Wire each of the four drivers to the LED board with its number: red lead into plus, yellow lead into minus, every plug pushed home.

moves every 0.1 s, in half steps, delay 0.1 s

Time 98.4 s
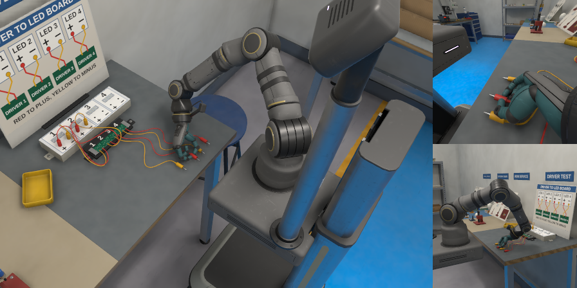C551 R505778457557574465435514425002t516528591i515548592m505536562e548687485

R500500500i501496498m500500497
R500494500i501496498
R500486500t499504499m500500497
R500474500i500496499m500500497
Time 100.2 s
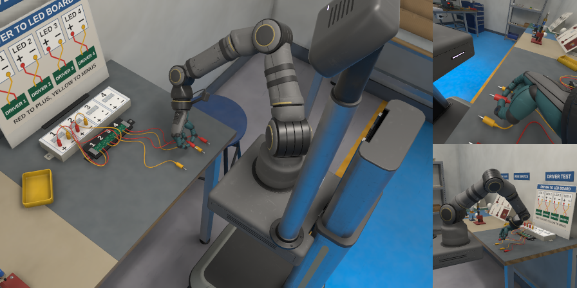C551 R500763461543588480440511421002t516527590i515547592m505537557e555673479

R424440554522484539500
R418448553520484540500
R415454552520484540500
R412462549518484541500m500500499
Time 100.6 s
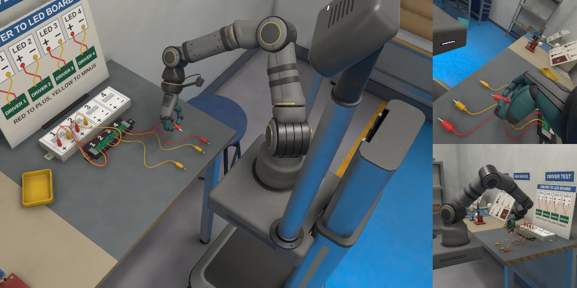C551 R488754469526596493445509417002t516527590i515547592m505537557e555671477

R407466546519484542500t500504498i501496498
R405472545517486543500t500505498m500500498
R402476541517486543500i501495498m500500498
R401482538517486543500t500506497i501494497m500500498
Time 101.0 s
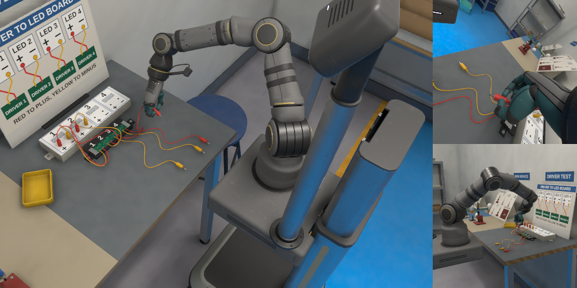C551 R470748479498600506452505412002t515527590i516547592m505537556e550675479

R399488532517486543500t501507497m500500498
R396494529515488544500m500501498
R395500525513488544500
R394508521514488546500
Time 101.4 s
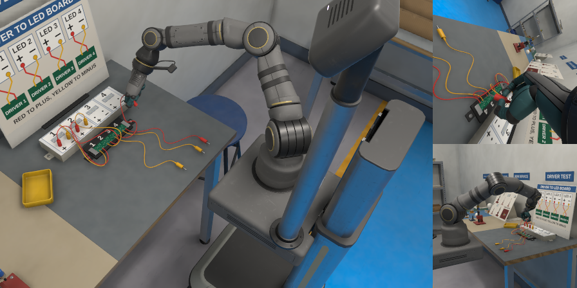C551 R451746485473595514459502409002t516527590i516547592m506538553e544682482

R394516517514488546500
R397528510514490546500
R403542504511490545500
R423552500509490545500
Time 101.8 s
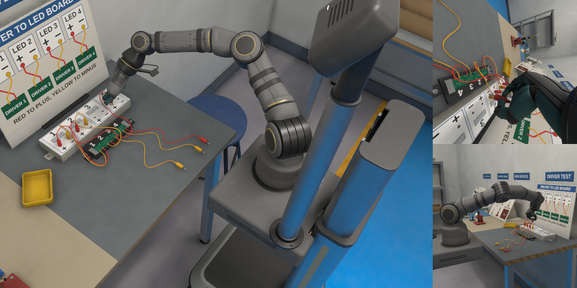C551 R433749488448584518465499406002t516527590i516547592m505538553e536694484

R445556497509490545500t500507497i501493496
R470548498507492539500
R487538500507494531500
R498522499504496520500
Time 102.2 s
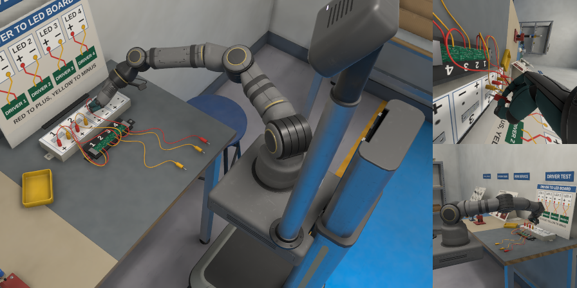C551 R423757487428567518472496404002t515527591i515547592m505538553e536707486

Rt500504499i501495498
Ri501496498m500499501
Rm500499502
Rm500499503
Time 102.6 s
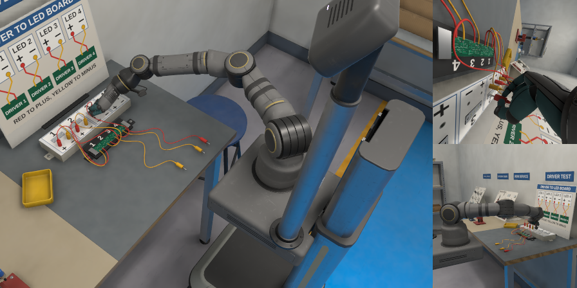C551 R422759487424562518473495404002t515527591i516547592m506538553e537710487

hold
R501504502502500499500
R502514501506500500500
R502522501508500500500
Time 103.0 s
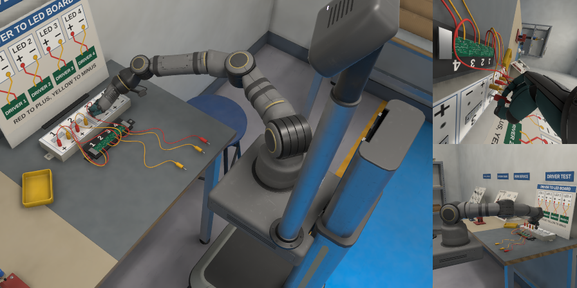C551 R422760487424562519473496404002t515527591i516547592m505537556e537710487

R502522499
R500518500
R500514500
R501510502
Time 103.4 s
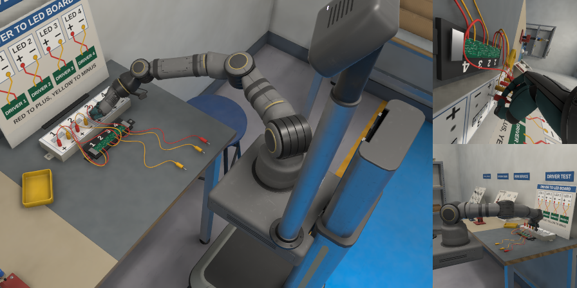C551 R422763487424562520473499404002t515527591i516547592m505537556e537711487

hold
hold
R500502500
hold
hold
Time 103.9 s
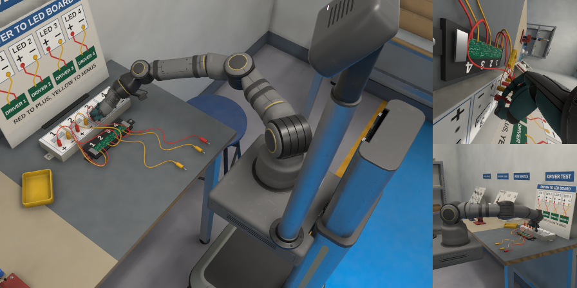C551 R423764487424562520473499404002t515527591i516547592m505537556e537712487

R500502500
R500504500t500507497i501493497m500500501
R500510500t501511495i502490494
R499514502t502516491i503485490m500500499
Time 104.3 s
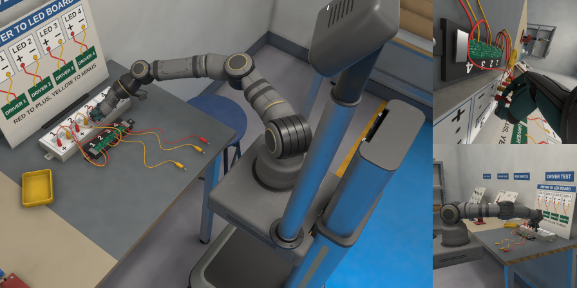C551 R423764487424562520473499404002t514527591i516547592m505537556e537712487

R499516502t503519489i504482487m500500498
R497518505t504520487i505481485
R497516505t504522486i505479484m500501498
R499518504t504523485i505478483
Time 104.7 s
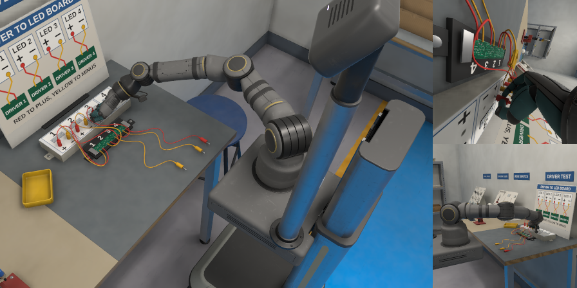C551 R422766488424562520473499404001t514528591i515547593m506537554e536714487

R497520505
R497520505i506478482m500500499
R497518505
R498516507
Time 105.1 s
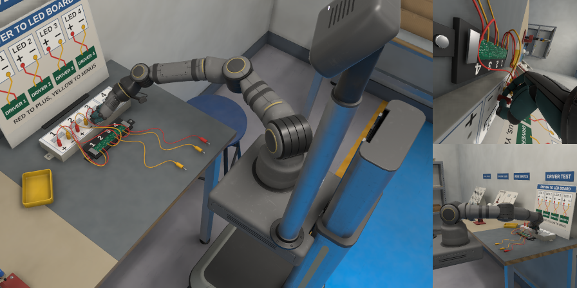C551 R422768488424562520473499404001t513529590i515547593m506538553e536715486

hold
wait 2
R499506502t505519489i505480485
R502500499t504515492i504483489
R502494499t503511495i503487492
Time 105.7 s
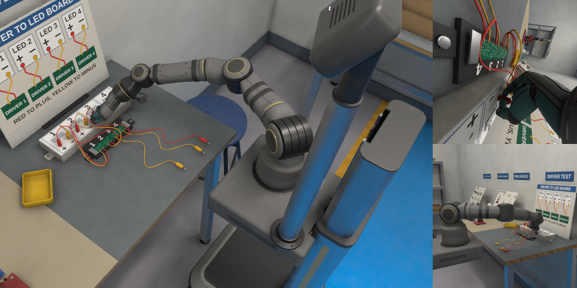C551 R422768488424562520473499404001t513529590i515547593m506538553e536715487

R502492499t503509496i502489494
Rt502508497i502491495
Rt502505498i501493496
Rt501504498i499494496m500500501
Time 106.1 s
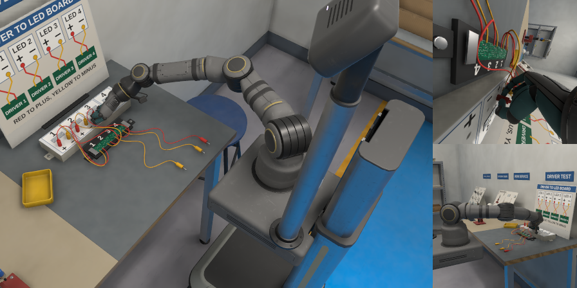C551 R422767487424562520473499404001t514528591i517547594m506538553e536714487

Ri500495497m500499502
R500496500m500499503
hold
Rt500503498i500496497m500500503
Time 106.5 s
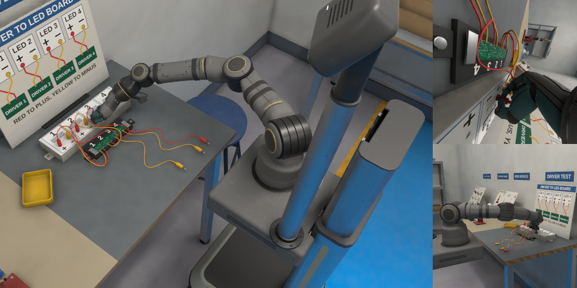C551 R422767488424562520473499404001t515528591i516547593m506537556e536714487

Rt500500499i500501498m500500504
Rt499497500i499507499m500500505
Rt500496500i499508499m500500505
Rt499495501i498508500
Rt500497500i499504500
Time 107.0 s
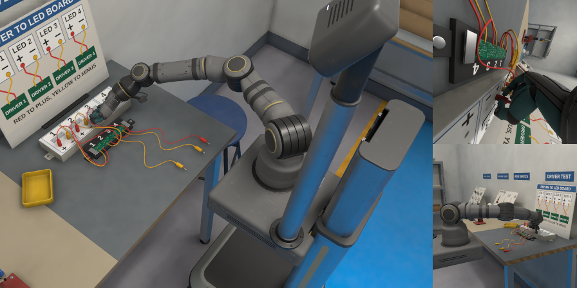C551 R422767487424562520473499404007t515525591i515553592m506537561e536714487

hold
Rt500500499
R501498502
R502496501
R504492499499502496500
R508488498497502488500
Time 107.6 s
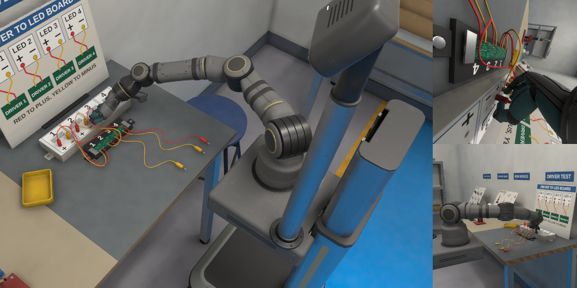C551 R422767488424562520473499404010t514523590i514556592m506537562e536714487

R515478494493504477500
R524466491490506467500
R539456484488510460500
R554450478488510458500
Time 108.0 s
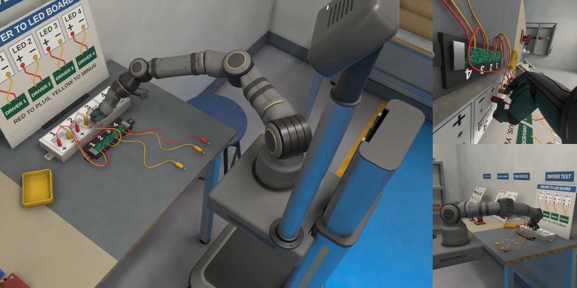C551 R426763486434573520470499405010t514523590i514556592m506537562e535703486

R566452470485510456500
R573456466485510456500e523424487
R577464463483510457500
R578470460483510457500
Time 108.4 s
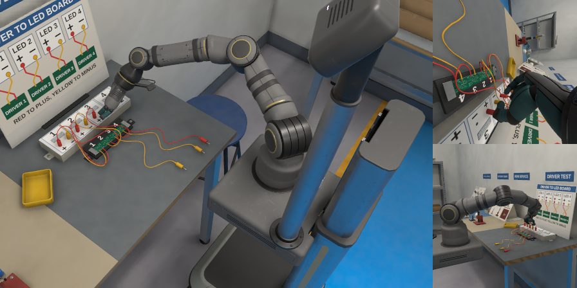C551 R437755481456588516464499407010t514523590i514556592m506537562e539690483

R577478458483510457500
R579484458481510458500
R579490456481510458500
R579496458479510458500
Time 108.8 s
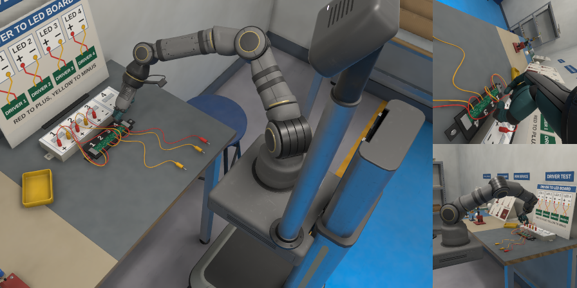C551 R451752473480597509458499409010t514523590i514556592m506537562e543681480

R577502457479510458500
R577508457479510458500
R577514457477510459500
R577520458477510459500
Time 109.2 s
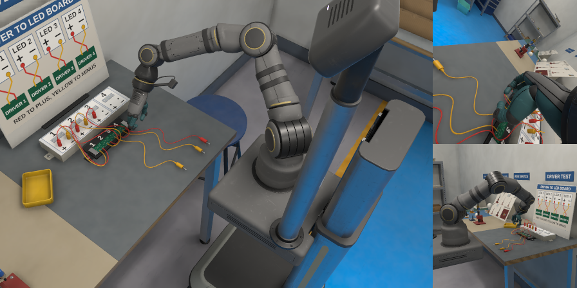C551 R465753466504600498452500412010t514523590i514556592m506537562e545677479

R575528459476508461500
R572536460476508461500
R568546461476510461500
R561556465476510461500
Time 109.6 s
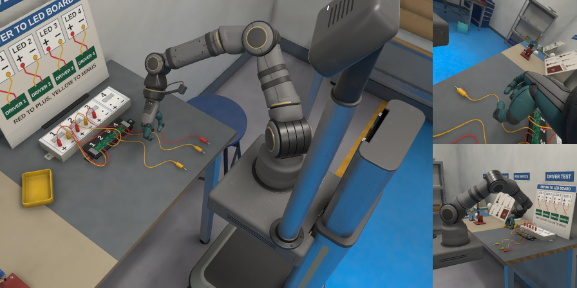C551 R479758458526595483447499415010t514523590i514556592m506537562e546678480

R552560470476510461500
R537560477474510462500
R523552487475510466500
R511540495479508471500
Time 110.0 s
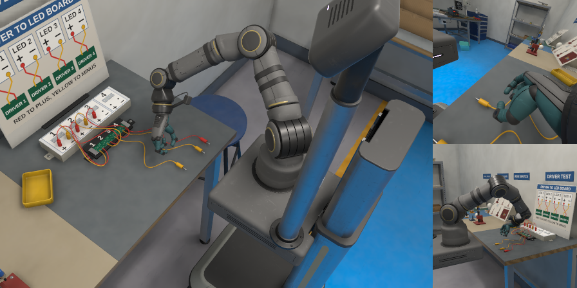C551 R487766453543585469443500418010t514523590i514556592m506537562e544683482

R506526498486506479500
hold
hold
R500500500
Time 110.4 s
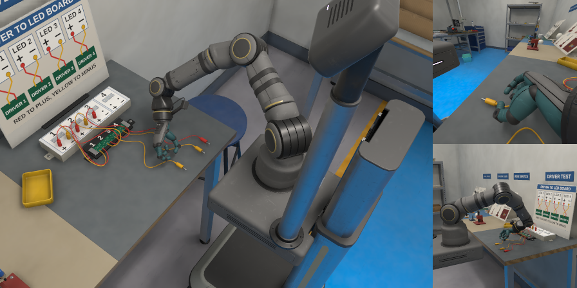C551 R489772452553574459439500421010t514523590i514556592m506537562e540691484

R500500500
hold
R502502499500498500500
R514514490500496500500
R528526481500494500500
R531534478
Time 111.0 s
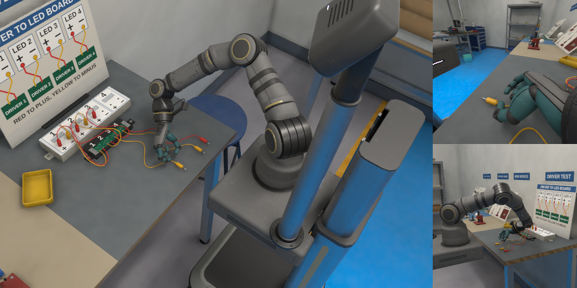C551 R491774450554574460441500420010t514523590i514556592m506537562e540692484

R527534484
R514528490
R505518496
R502510499
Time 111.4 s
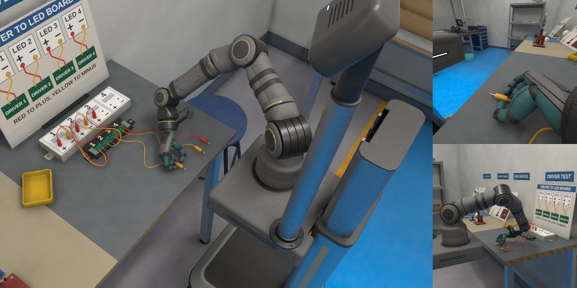C551 R494779448554574461442500419010t514523590i514556592m506537562e540693485

hold
hold
Rt500505500i500495500
hold
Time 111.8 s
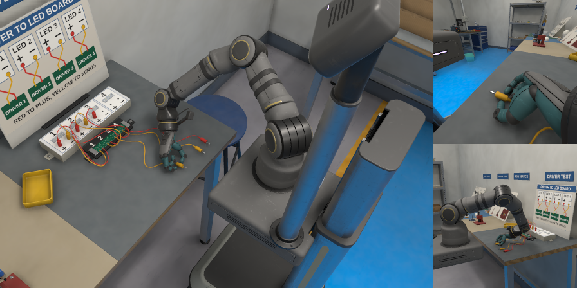C551 R494779448554574461442500419010t515524590i515555591m506537562e540694485

hold
Ri501495500
Ri501495500
hold
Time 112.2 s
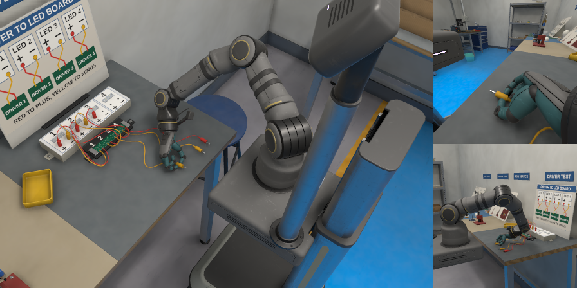C551 R494779448554574461442500419003t515528590i515550592m506537562e540694485

Rt500498500i500500499
Rt500501499i500498499m500500498
R501498502m500500497
R501490502t499503499i500496499
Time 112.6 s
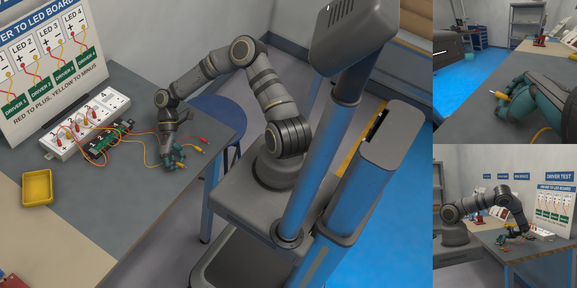C551 R494779448554574461442500419003t515527590i516549591m506537560e540694485

R501480502t500503499m500500497
R500468500i500498499m500500497
R500468500t500502500
R500478500
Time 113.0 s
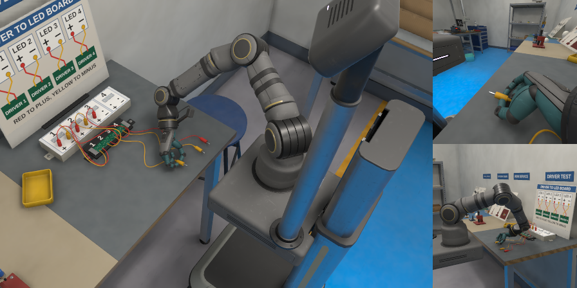C551 R494775448554574461441500419002t515527590i515548591m506537557e541691485

hold
hold
hold
R501488502504498507500
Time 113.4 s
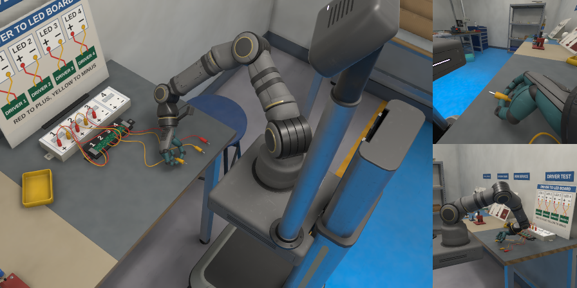C551 R494774448554574461441500419003t515527590i515548591m506537557e541690484

R499474502511496516500t501503499i501497499
R495458510518494526500
R487444520523492535500
R475436536524490539500i500497499
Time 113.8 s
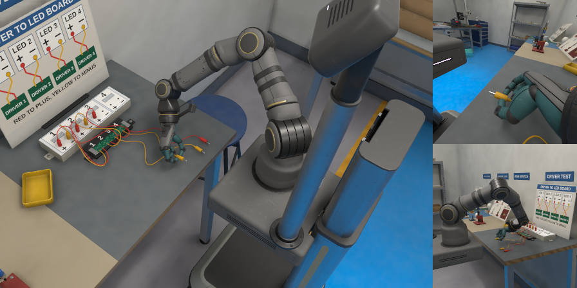C551 R493768450545584469444500417002t515528590i516548592m506537557e546682482

R463432553525490541500
R454434562523490541500
R445440566523490541500
R439446568523492543500
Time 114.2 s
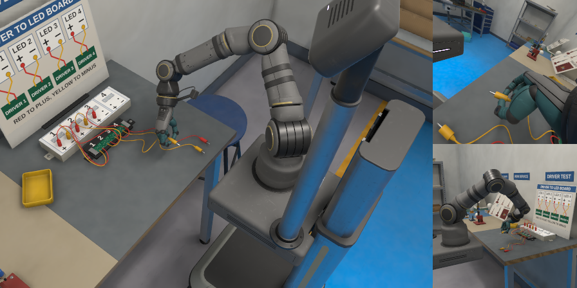C551 R485758460524596484449499414002t515528590i515548592m506537557e551675479

R434452567523492543500
R432458568521492544500
R430464567521490544500
R425470564521492544500
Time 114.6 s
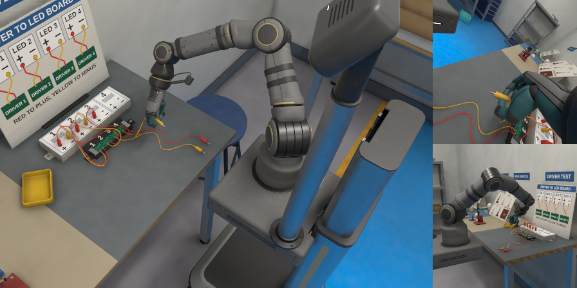C551 R473750472499600498454498411002t515528590i515548592m506537557e552674479

R422474562519492544500m500500499
R418480560519492544500
R415484558519492544500t500504498
R411490553517492545500i501496498m500501499
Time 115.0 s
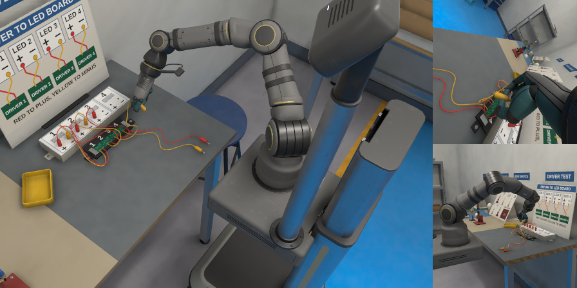C551 R458746482474596509460497409002t515528590i515548592m506537556e550679482

R411496551518492547500t501505498i501495498m500501498
R409506546518492547500t501505498i501494497
R408514542518492547500t501506498m500500498
R408528533516492547500
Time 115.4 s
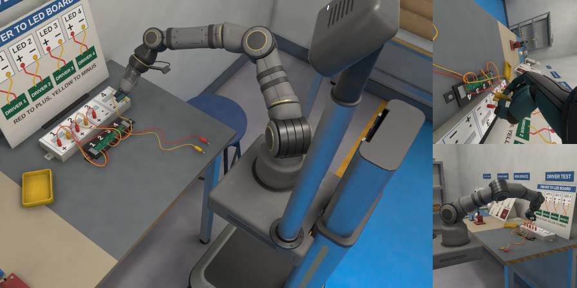C551 R442746491448584516465497406002t515528590i515548592m506538554e545689486

R412542528514494548500
R431552520514494548500i501494497
R453556512514494546500
R474550505512494540500
